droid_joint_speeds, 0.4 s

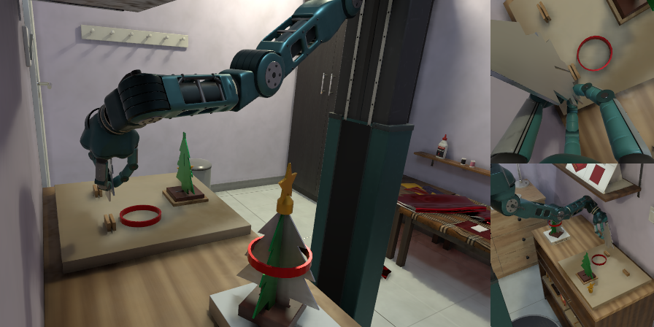R joints -16 50 38 -63 -87 -104, 633 -7 148, -2 -42 -91, -47 81 -36, 0, tips 0 -6 151, 9 5 153, -6 3 152. Torso joints 731. Base. Camera 760 683 402, -52 -80 -29, -85 53 7

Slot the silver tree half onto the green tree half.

[0.00, 0.01, -0.02, 0.00, 0.01, 0.01, 0.84, 0.000, 0.000, 0.000, 0.000, 0.000, 0.000, -0.001, 0.004, 0.003, 0.091, 0.000, 0.000, 0.000]
